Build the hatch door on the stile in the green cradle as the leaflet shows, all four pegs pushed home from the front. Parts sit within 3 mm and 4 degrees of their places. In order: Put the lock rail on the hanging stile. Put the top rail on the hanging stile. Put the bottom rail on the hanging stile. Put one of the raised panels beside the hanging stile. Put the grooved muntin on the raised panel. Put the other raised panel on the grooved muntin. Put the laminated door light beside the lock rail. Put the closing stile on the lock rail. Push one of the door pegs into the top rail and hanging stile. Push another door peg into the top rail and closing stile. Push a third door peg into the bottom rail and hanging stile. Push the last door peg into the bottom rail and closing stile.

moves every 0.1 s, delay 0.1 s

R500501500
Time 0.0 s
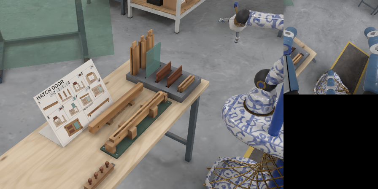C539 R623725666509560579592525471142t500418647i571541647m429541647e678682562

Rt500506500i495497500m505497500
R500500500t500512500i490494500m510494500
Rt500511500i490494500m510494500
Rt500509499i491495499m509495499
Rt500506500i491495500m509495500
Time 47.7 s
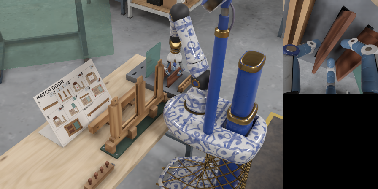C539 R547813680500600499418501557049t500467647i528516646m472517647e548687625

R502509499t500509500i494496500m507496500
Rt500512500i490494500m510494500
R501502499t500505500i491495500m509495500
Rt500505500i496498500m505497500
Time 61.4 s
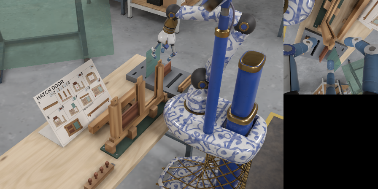C539 R529743628484598508419482556065t500459647i535520647m465520646e619684588

R540502542499501496500
R540503542499500495500e480489511
R540504542498500494500e475487515
R539509542498500493500e469484517
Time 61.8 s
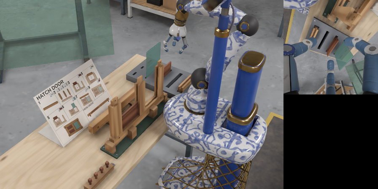C539 R545744646489599504419489557066t500459646i535520647m465520646e620685589

R538516540498500493500
R535525536498500494500
R531534531498501495500
R525544523499500495500
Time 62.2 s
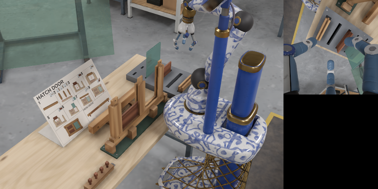C539 R559754662497600499418498557066t500459646i535520647m465520646e613681593

R518551514e460486524
R512554506501500498500e462489526
R508555501e464492529
R505555499e469496535
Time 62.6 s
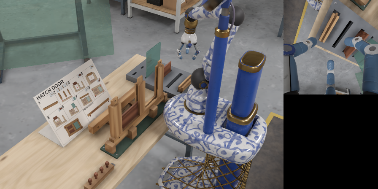C539 R564777667499600498418501557066t500459646i535520647m465520646e604678601

R503554499502501499500
R502552498
R502548498
R502535498
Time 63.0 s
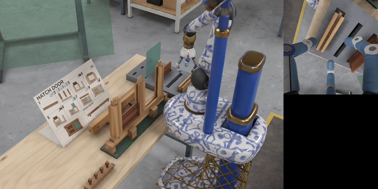C539 R564799667500600499418501558066t500459646i535520647m465520646e602681615

R501521498
R501509498
hold
hold
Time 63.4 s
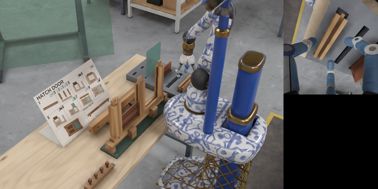C539 R564805667500600499418501558066t500459646i535520647m465520646e602683620

R502499499
hold
hold
R502498500
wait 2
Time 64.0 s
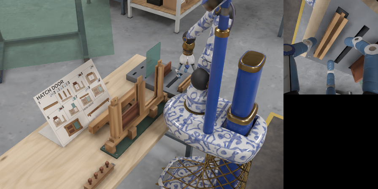C539 R564805668500600500418501558066t500459646i535520647m465520646e602683620

R502500499
R502507499
R502515499500499500500
R502522499
R502526499501499501500
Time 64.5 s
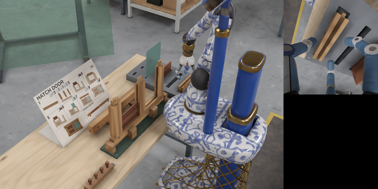C539 R564809668500600500418501557066t500459646i535520647m465520646e603686626

R502523499
R501517499t500503500i497499500m502499500
R501509499t500508500i496497500m504498500
Rt500512500i493496500m506496500
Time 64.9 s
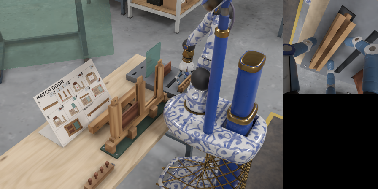C539 R564818668499600500418500557063t500460647i534520647m465520646e603689632

R502501500t500501500i497498500m503498500
Rt500506498i490494497m510494497e498509514
Rt500502500i498499500m502499500
R502501499t500504500i496498500m503498500
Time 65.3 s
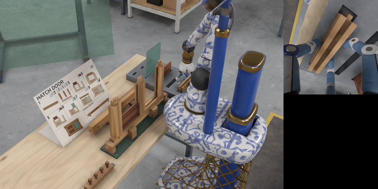C539 R564819668500600500418500557046t500469646i527515646m473515645e604690632

Rt500498501i498499501m497502501
R501501499i497498500
R502501499i496497500
R502501499i496497500
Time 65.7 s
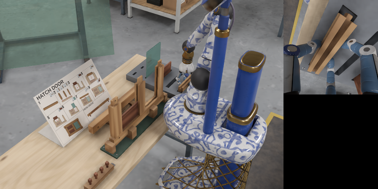C539 R564819668500600500418499557047t500468647i525515646m471517646e604690633

R502501500t500501500i498498500m501500500
Rt500513496i486491494m515491495
Rt500524490i474484484m528484486
Rt500529486i468480477m533481480
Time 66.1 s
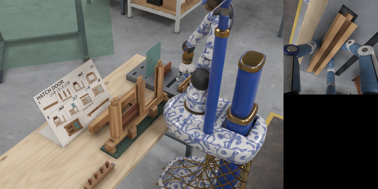C539 R564820668500600500418499557036t500470646i518514645m478514644e604691633

R501498499t500529486i478481483m521484487
R501491499t500532484i489480490m510483493
R502481499t500530486i493479492m506482494
R502466500t500529486i494479492m504482494
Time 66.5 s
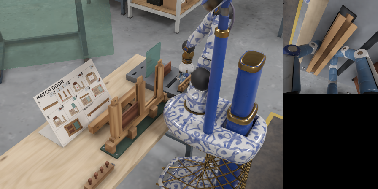C539 R564817668500600500418500557022t500471646i504513640m492513640e604689630

R502454500t500528487i497479493m502482495
R502447499t500526488i500480495m500483496
R503444498t500525489i503480496m497484497
R503443497i504481497m496484498e494490473
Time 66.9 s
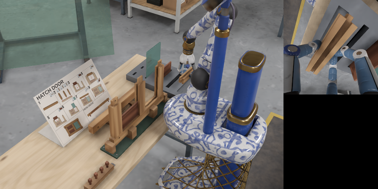C539 R564798668500600501418500557022t500470646i505512641m491512641e603680612

R502444496499500501500t500525490i506481498m494485499e498494479
R502445496i507481498m493485499e501497485
R501445495t500525490i507482498m493485499
R497447492t500525490i507483498m492485499
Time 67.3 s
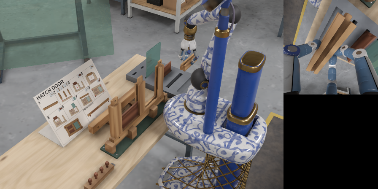C539 R564775668501600501418500557023t500468647i506510642m490510642e606679598

R492449488t500524490i508484499m493486499
R485453482
R479458475m495487498
R473467469i506485498e485494506
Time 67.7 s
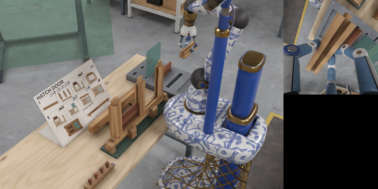C539 R559753663500600501418499557024t500468647i508510642m487510643e612681593

R469476464498500500500e481493508
R466485461e476491508
R464492459498500500500e472489508
R463497458t500526489i505484498m496486498e469488508
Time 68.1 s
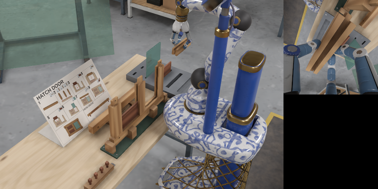C539 R545744648501600501418500557025t500468647i508510642m487510642e612681592

R463500458e466487508
R463501458498500500500e463486507
R463501458e459486507
R463501458
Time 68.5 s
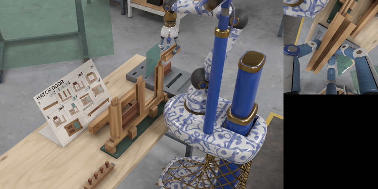C539 R530744631502600500418502557025t500468647i508510642m487510643e606678594

R463501458
R463500458
R463500458498500500500
R463501459
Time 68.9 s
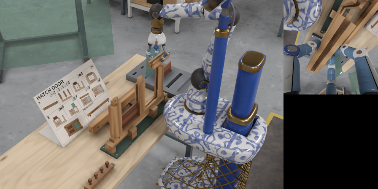C539 R514744614503600500418502557025t500468647i508510642m487510643e595675594

R463502459
R463501458
R463501458
R463501458
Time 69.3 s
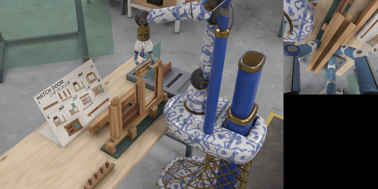C539 R498744597504600499418504557025t500468647i508510642m487510643e580673592

R464501459499500500500
R466501461
R469501465
R478501474499500501500
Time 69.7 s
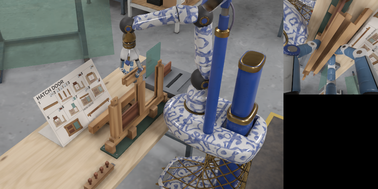C539 R483744581505600498418505557025t500468647i508510642m487510643e564674587

R487500483
R494500491
R499500496
hold
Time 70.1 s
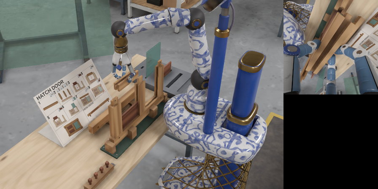C539 R477745575504600497418505557025t500468647i508510642m487510643e560675586

hold
hold
hold
R502501499
hold
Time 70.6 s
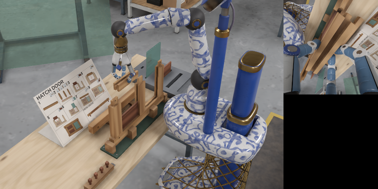C539 R477745575504600497418505557025t500468647i508510642m487510643e560675586

hold
hold
R504506495501499500500
R507511492502498500500
R506515494501499501500
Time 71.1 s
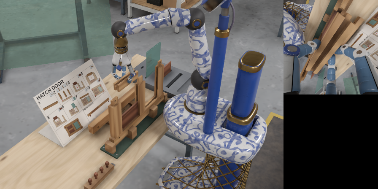C539 R478746574504600498417504556025t500468647i508510642m487510643e561675586

R503516497499500501500
R502517499498500502500
R502517499498500502500
R502514499
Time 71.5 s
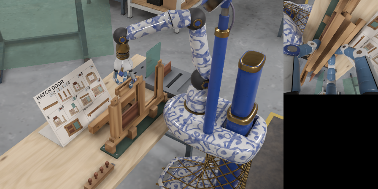C539 R479753573502600497417503556025t500468647i508510642m487510643e562675586

R501510499t500525489i506485498m497487498
R502506499
R502503500
R503502500
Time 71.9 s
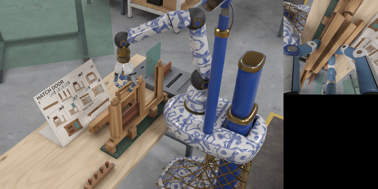C539 R479757573501600496417503556025t500468647i508510642m487510643e561675586

R502503500
hold
R502502499501500499500
R502502498502500499500
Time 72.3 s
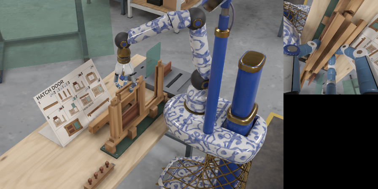C539 R479758574501600496417503556025t500468647i508510642m487510643e561675586

R501503498502500499500
R501504498501500499500
R501506498501500499500t500526489i505484498m497486497
R501507498501500499500
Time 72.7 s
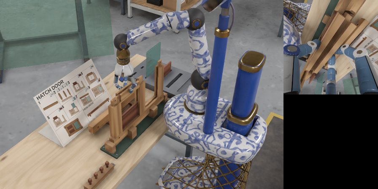C539 R479759573503600498417503556025t500468647i508510642m487510643e559675585

R501507498501500499500
hold
hold
hold
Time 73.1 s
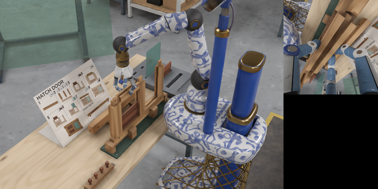C539 R479761573504600500417504556025t500468647i508510643m486510643e558675585

R501509498
R501519498
R501530499501500500500
R502537499
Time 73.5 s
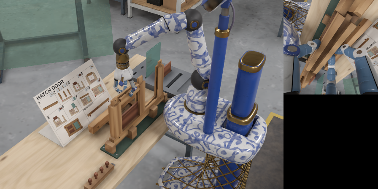C539 R479766573504600500417504556025t500468647i508510643m486510643e556676584

R502539498e472509492
R502536499
R502527499
R502518499
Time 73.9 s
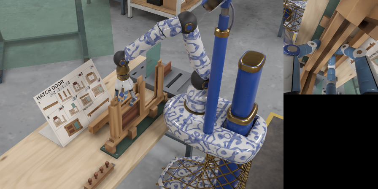C539 R479782573505600500417504556025t500468647i508510643m486510643e550678582

R502512499
R501509499
R501505499
R502502499
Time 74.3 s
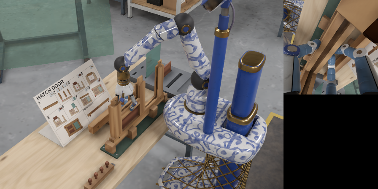C539 R479787573504600500417504556025t500468647i508510643m486510643e548679581

hold
hold
R502501500
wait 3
Rt500523491i501490498m498488498
R501501499t500510497i502494499m500496499
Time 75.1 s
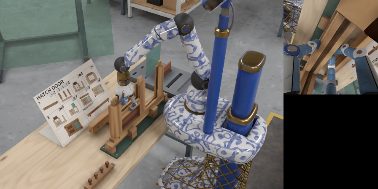C539 R479787573504600500417503556025t500468647i508510643m486510642e548679581

R501501498t500499500i501500500m499500500
Rm499500500
Rt500499500i502501501m498501501
Rt500499500i503501501m497501501
Rt500496500i506502501m494502501
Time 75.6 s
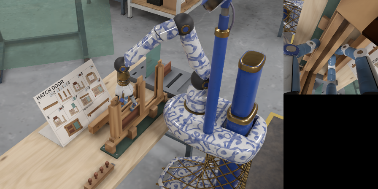C539 R479787573504600500417504556029t500466647i509512643m486512643e548679581

Rt500492499i520507502m485506502
Rt500494500i521507503m486506503
Rt500498499i516505502m489505502
Rt500503500
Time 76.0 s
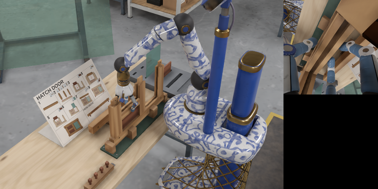C539 R479787573504600500417504556055t500459647i527518645m472517645e548679581

Rt500504500i503500501m497501501
hold
hold
hold
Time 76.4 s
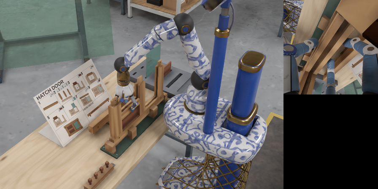C539 R479787573504600500417504556058t500463647i532519647m468519647e548679581

R502491499t500498500i501501500m498501500
R502480499t500497500i503501500m497501500
R501465499
R501455499i502501500
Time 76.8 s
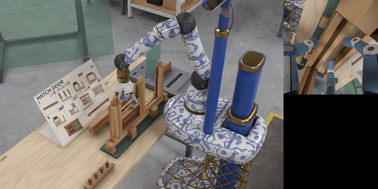C539 R479779573504600500417503556062t500460647i534519647m466519647e552677583

R501448499
R502445499
R503445502501500500500
R506449508501500501500
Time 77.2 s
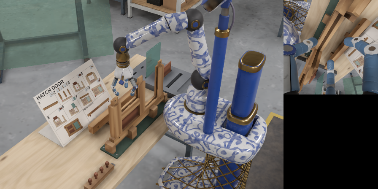C539 R479756574503600500417502556064t500460647i535520647m465520647e560675585

R513462522502500503500
R520477537503500505500
R524488547504500506500
R525495549504500506500
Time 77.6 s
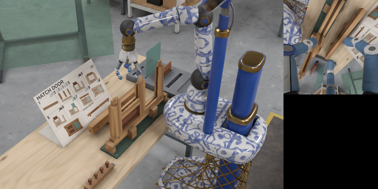C539 R485744588496600504417495556064t500460647i535520647m465520647e574673590

R526498550505500506500
R526499550505501506500
R526499550504501506500
R525499550503500505500
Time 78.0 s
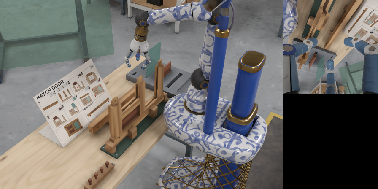C539 R495743610487599509418484555064t500460647i535520647m465520647e590674593

R525499551503500504500e502500505
R525499551t500503500i497499500m503499500e496499505
R525500550502500501500t500505500i496498500m505498500
R525501550501501500500t500505500i496498500
